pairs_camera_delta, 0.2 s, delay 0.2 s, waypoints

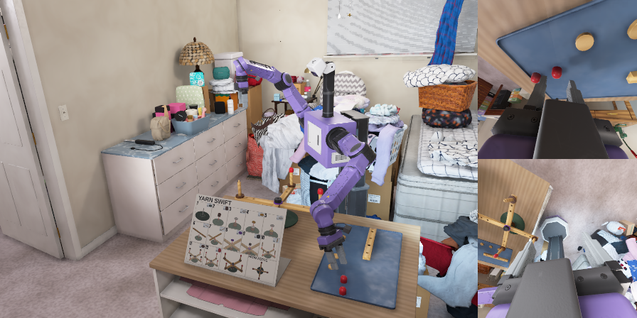R 25 -313 2100, 6 94 34, -20 -33 92, 94. L 385 403 1445, 31 95 -1, 80 -26 55, 42. Base. Camera 1770, -6 -94 -34

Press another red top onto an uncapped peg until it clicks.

R: position x=+0 y=+0 z=+1 | L: position x=+9 y=+11 z=-16 rotation rx=-0.5 ry=+1.2 rz=+0.6 | base forward=+0 left=+0 turn_left=+0.0
